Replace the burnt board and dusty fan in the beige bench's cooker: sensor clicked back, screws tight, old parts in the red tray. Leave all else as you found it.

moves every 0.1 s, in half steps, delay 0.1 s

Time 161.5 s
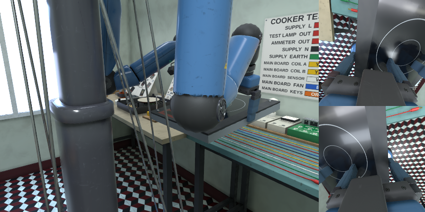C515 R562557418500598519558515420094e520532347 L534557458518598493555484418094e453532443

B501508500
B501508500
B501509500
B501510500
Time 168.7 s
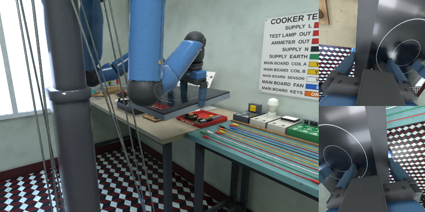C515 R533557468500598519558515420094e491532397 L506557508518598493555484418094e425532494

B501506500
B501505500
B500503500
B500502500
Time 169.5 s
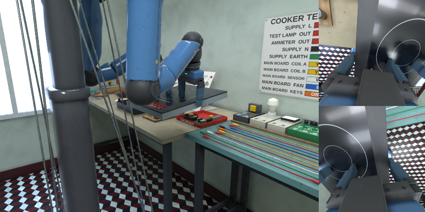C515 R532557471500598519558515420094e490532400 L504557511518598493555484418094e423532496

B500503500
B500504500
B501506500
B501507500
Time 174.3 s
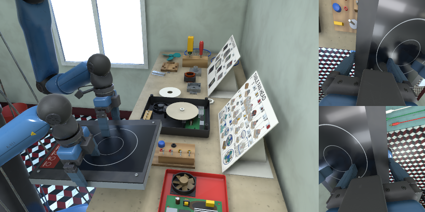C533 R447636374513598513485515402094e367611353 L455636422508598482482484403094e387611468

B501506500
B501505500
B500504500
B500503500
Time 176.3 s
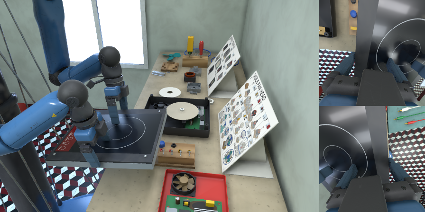C533 R452636392513598513485515402094e372611371 L461636440508598482481484403094e393611486

B503509500
B502509500
B502509500
R505492528 B503509500
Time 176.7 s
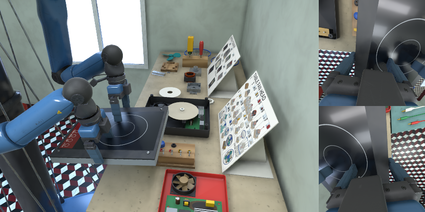C533 R454636395513598514485516402094e374611375 L463636443508598483481484403094e395611490

B502508500
B502508500
B502506500
B501505500
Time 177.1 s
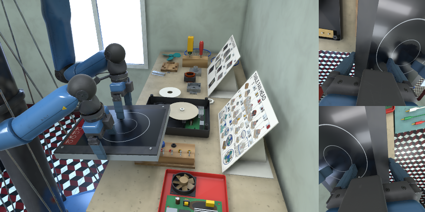C533 R456636399513598513485515402094e376611379 L464636448508598482481484403094e396611494

B501503500
hold
B500501500
hold
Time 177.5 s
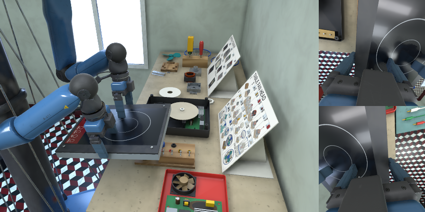C533 R456636400513598513485515402094e376611380 L465636449508598482481484403094e397611495

B500502500
B501503501
B502504500
B502505500
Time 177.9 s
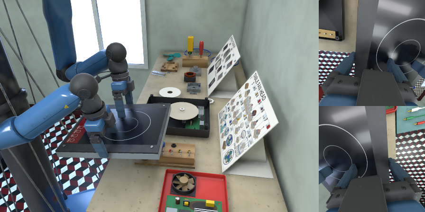C533 R456636401514598513485515402094e377611381 L465636449508598482481484403094e397611496

B501506500
B501507500
B502508500
B503509500
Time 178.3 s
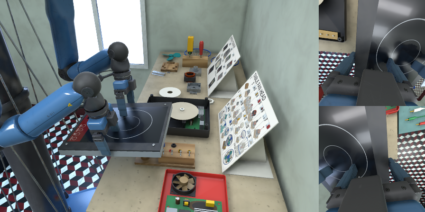C533 R458636404513598513485515402094e378611383 L467636452508598482481484403094e398611499

B503509500
B502509500
B502509500
B503510500
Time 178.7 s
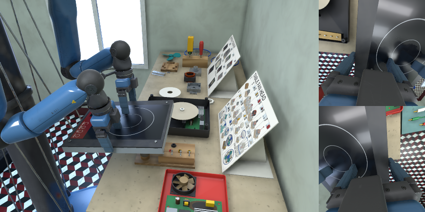C533 R460636408513598513485515402094e380611387 L468636456508598482481484403094e400611502

B503510500
B502510500
B502510500
B503510500
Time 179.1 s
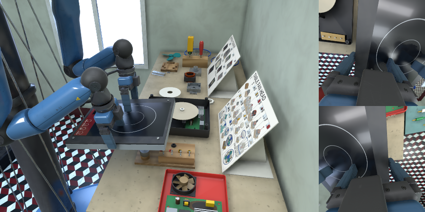C533 R461636412513598513485515402094e381611391 L470636460508598482481484403094e402611506

B503509500
B502509500
B502508500
B502507501
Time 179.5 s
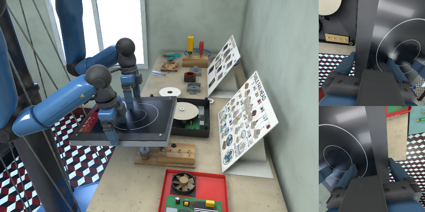C533 R463636416513598513485515402094e383611395 L472636464508598482481484403094e404611510

B502506501
B502506500
B501505500
B501504500
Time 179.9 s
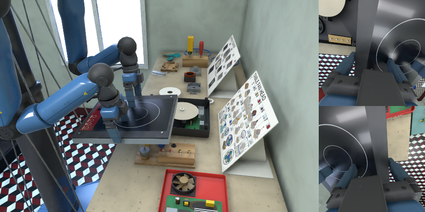C533 R465636418513598513485515402094e385611398 L473636467508598482482484403094e405611513

B501503500
hold
hold
B500501500
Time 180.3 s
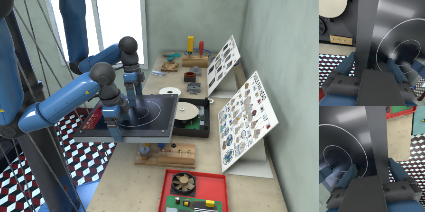C533 R465636420513598513485515402094e385611399 L474636468508598482482484403094e406611514

B500502500
B501503500
B501504500
B501505500
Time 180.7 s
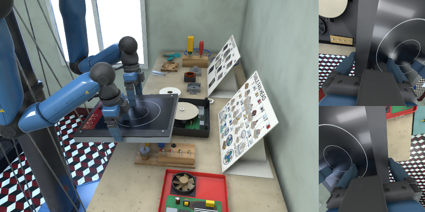C533 R465636420513598513485515402094e386611400 L474636468508598482482484403094e406611515

B501505500
B502506500
B502507500
B502508500
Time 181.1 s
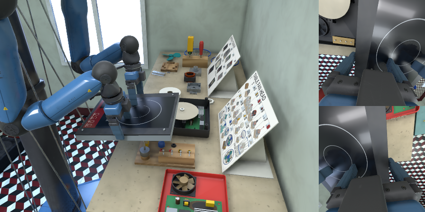C533 R466636423513598513485515402094e387611402 L475636471508598482482484403094e407611517

B502509500
B503510500
B503510500
B503510500
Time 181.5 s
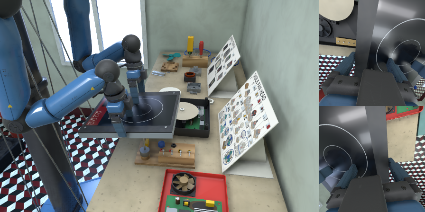C533 R468636426513598513485515402094e388611406 L477636474508598482482484403094e409611521

B503510500
B503509500
B502509500
B502510500
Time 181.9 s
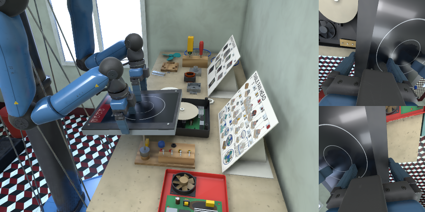C533 R470636430513598513485515402094e390611410 L479636479508598482482484403094e411611525

B502510500
B503509500
B503508500
B502508500
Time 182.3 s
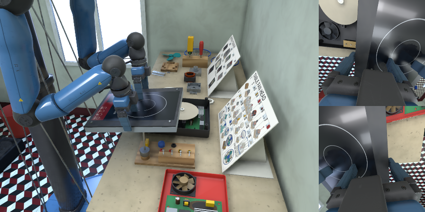C533 R472636434513598513485515402094e392611414 L480636483508598482482484403094e412611529

B501507500
B502506500
B502505500
B501505500
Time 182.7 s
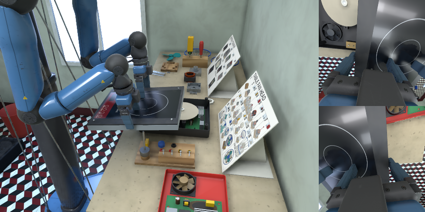C533 R473636437513598513485515402094e393611417 L482636485508598482482484403094e414611532

B500504500
hold
B501501500
hold
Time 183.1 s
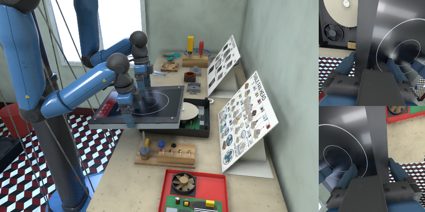C533 R474636439513598513485515402094e394611418 L483636487508598482482484403094e414611534

B500501500
B500502500
B501503500
B501504500
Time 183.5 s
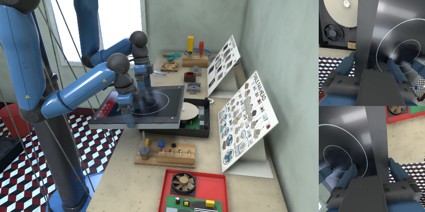C533 R474636439513598513485515402094e394611419 L483636487508598482482484403094e415611534

B501505500
B502506500
B502507500
B502508500
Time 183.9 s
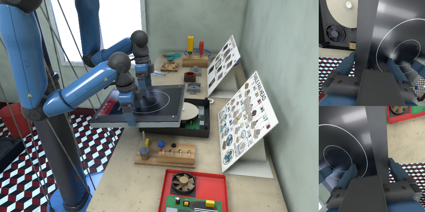C533 R475636441513598513485515402094e395611421 L484636490508598482482484403094e416611536

B502509501
B502509501
B502509500
B503509500
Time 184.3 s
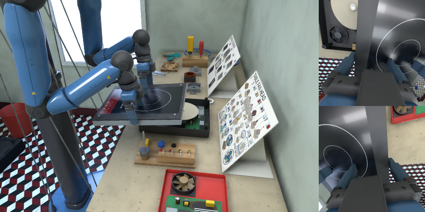C533 R477636445513598513485515402094e397611424 L485636493508598482482484403094e417611540

B503510500
B503510500
B503510500
B503510500
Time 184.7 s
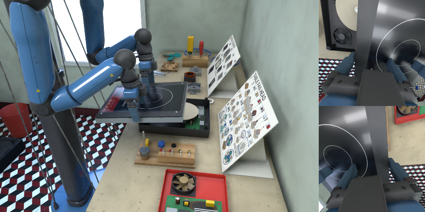C533 R479636449513598513485515402094e399611428 L487636497508598482482484403094e419611544

B502510500
B502509500
B502509500
B502508500
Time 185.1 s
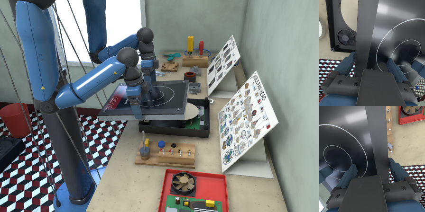C533 R481636453513598513485515402094e401611432 L489636501508598482482484403094e421611548

B502507500
B502507500
B502506500
B502505500
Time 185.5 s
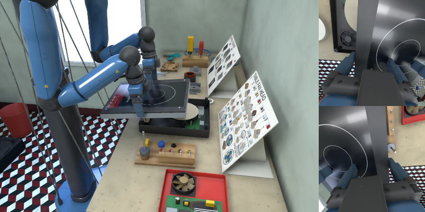C533 R482636456513598513485515402094e402611436 L490636505508598482482484403094e422611551

B501504500
B500503500
hold
hold
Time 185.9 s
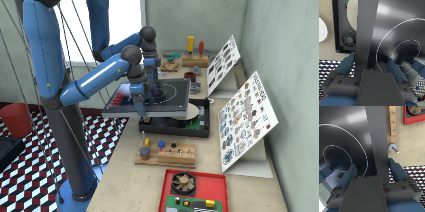C533 R483636458513598513485515402094e403611437 L491636506508598482482484403094e423611553

B501501500
hold
B501503500
B501504500
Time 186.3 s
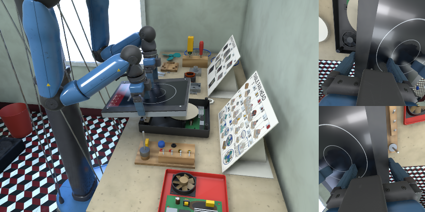C533 R483636458513598513485515402094e403611438 L491636506508598482482484403094e423611553

B501505500
B501505500
B502506500
B502507500
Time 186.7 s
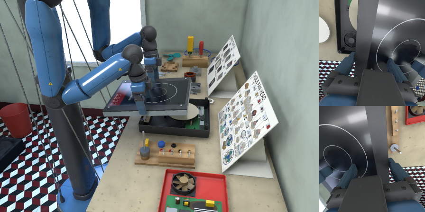C533 R484636460513598513485515402094e404611440 L492636509508598482482484403094e424611555

B502508500
B502509500
B503509500
B503510500
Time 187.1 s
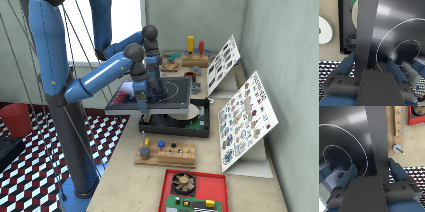C533 R485636463513598513485515402094e406611443 L494636512508598482482484403094e426611558

B502510500
B502510500
B503510500
B503510500
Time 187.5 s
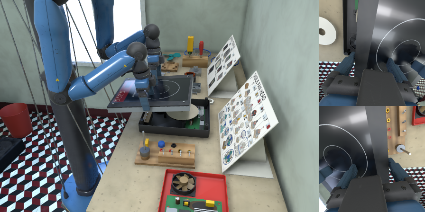C533 R487636468513598513485515402094e407611447 L496636516508598482482484403094e427611562

B502510500
B502509501
B503509501
B503509500
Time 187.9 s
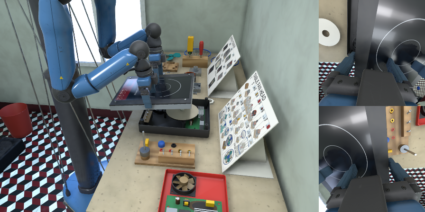C533 R489636472513598513485515402094e409611451 L498636520508598482482484403094e429611566

B502508499
B502507500
B502506500
B501505500
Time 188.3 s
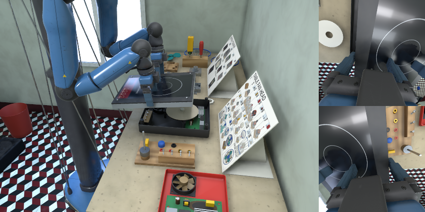C533 R491636475513598513485515402094e411611454 L499636524508598482482484403094e431611570

B501504500
B501504500
hold
B500501500
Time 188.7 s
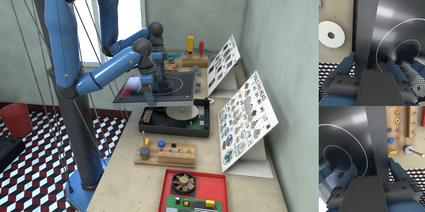C533 R492636477513598513485515402094e412611456 L500636525508598482482484403094e432611572

hold
B500501500
B501502500
B501503500
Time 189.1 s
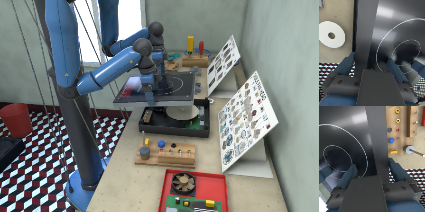C533 R492636478513598513485515402094e412611457 L500636526508598482482484403094e432611572

B501504500
B501506500
B502507500
B502507500
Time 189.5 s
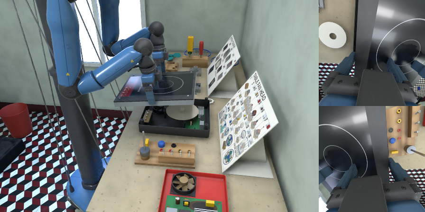C533 R492636479513598513485515402094e413611458 L501636527508598482482484403094e433611574

B502507500
B502508500
B502509500
B502510500
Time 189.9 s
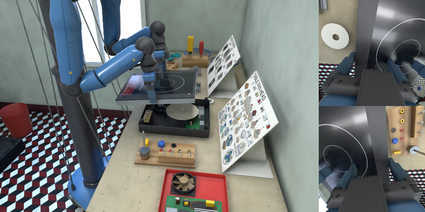C533 R494636482513598513485515402094e414611462 L502636531508598482482484403094e434611577

B503510501
B503510501
B503510500
B503510500
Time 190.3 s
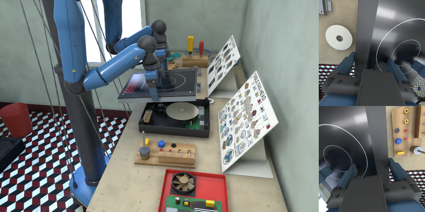C533 R496636487513598513485515402094e416611466 L504636535508598482482484403094e436611581

B503509500
B502509500
B502509500
B502509500
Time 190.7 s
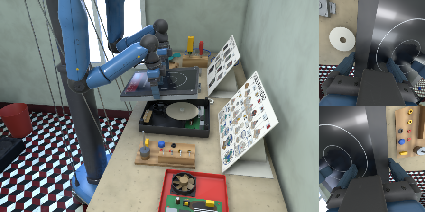C533 R498636491513598513485515402094e418611470 L506636539508598482482484403094e438611585

B502508500
B502508500
B502507500
B502505500
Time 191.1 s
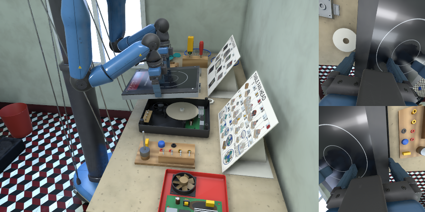C533 R499636494513598513485515402094e419611473 L508636543508598482482484403094e439611589

B501504500
B501504500
hold
B500501500
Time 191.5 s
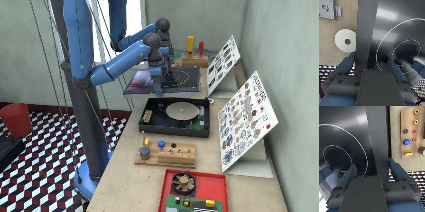C533 R500636496513598513485515402094e420611475 L509636544508598482482484403094e440611591

hold
hold
hold
R508506535506498499500 L500506488496502503500
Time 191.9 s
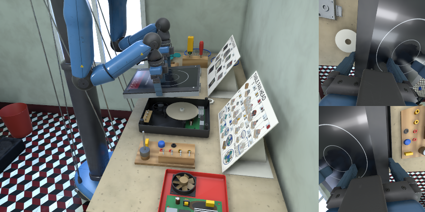C533 R500636497513598513485515402094e421611476 L509636545508598482482484403094e440611591

R512520549507498503500 L505520503495502507500
R515534562508498509500 L507534517496500511500
R519544574508498511500 L509544527496500515500
R522550581508498509500 L510550535496500513500
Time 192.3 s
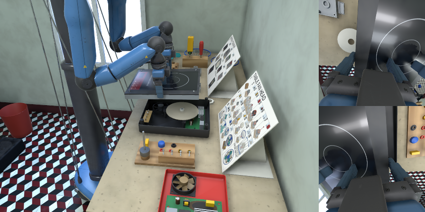C533 R502643503507599514484515402094e424611475 L510643551502599483483484403094e439611590

R522550581507498505500 L510550535495498507500
R516548568 L506548521
R511542553 L503542506496500501500
R508532537 L499532492
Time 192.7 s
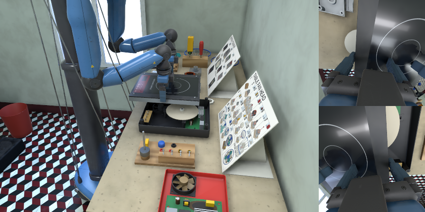C533 R504655514502599515484515403094e430612476 L513655562497599484484484403094e437611588

R507520529506498497500 L497520482
R506506525 L496508478
L498498478
hold
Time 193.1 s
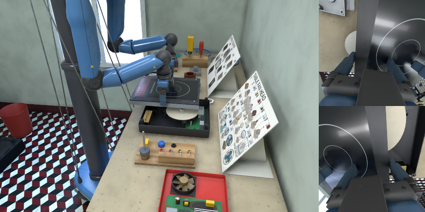C533 R504660515502599516483516403094e429612476 L513660563497599485484485403094e437611587

hold
hold
R513490506 L503492459
R521490482 L510492438
R528490463 L518492416
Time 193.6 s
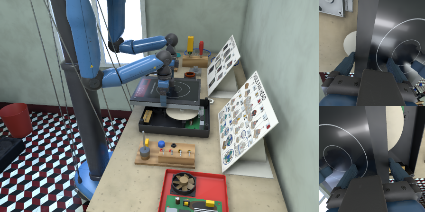C533 R505660512502599516483516403094e429612476 L514660560497599485484484403094e438611588

R532488450 L522490403
R533488444 L525490396
R533488442 L525490394
R530488450 L522492403
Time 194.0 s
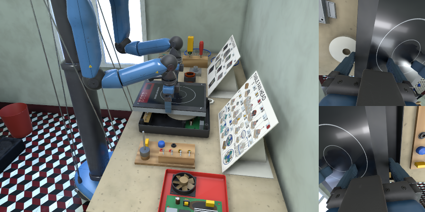C533 R511660496502599516484516403094e431612477 L519659544496599485484485402094e448612586

R526494461 L518496414
R517510483503500495500 L509512436493502497500
R512524500 L504526455
R507528515 L499528468
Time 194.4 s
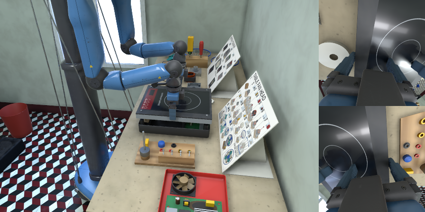C533 R515662485502599515484515403094e434612478 L523662533497599484484484403094e456612582

R506522521506500497500 L498522474
R506510521 L498510476
hold
hold
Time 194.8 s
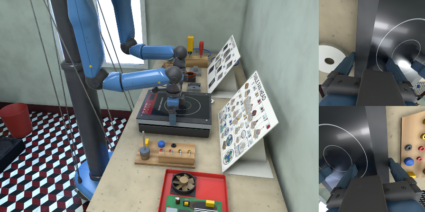C533 R515668484502599515484515403094e433612478 L523668532497599484484484403094e456612582

hold
hold
R506496521 L498496476
R504500522508502497500 L498498474496502499500
R504502522 L498500474
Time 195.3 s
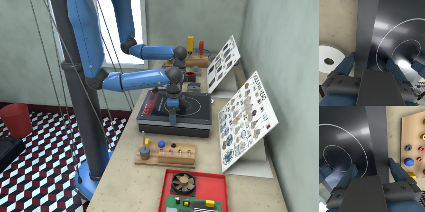C533 R515668484503599515483515403094e433612478 L524668532497599484483484403094e456612582

R506500521 L498500476
R508498523 L500498476
R510496523
L500492478
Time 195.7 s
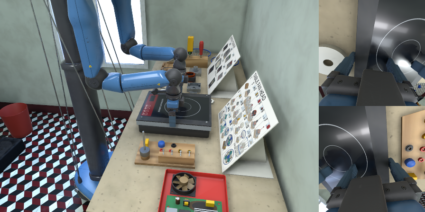C533 R515670484503599515483516403094e433612478 L524670532497599485483484403094e456612582

R506492525 L498492478
R504492526506500497500 L496492478
R504492524 L494492477
R504492522
